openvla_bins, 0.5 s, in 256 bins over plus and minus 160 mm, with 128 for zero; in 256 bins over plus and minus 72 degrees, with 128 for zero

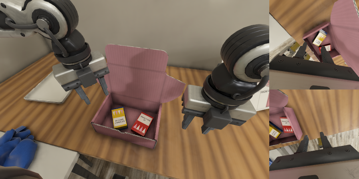R 162 99 299, 0 71 71, 96 19 -20, 40. L -117 18 341, 9 68 73, 84 -44 31, 49. Base. Head 14 45. Camera 429, 0 -71 -71

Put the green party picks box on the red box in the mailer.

128 128 128 128 128 128 93 47 78 102 130 101 81 113 128 128 128 128 128
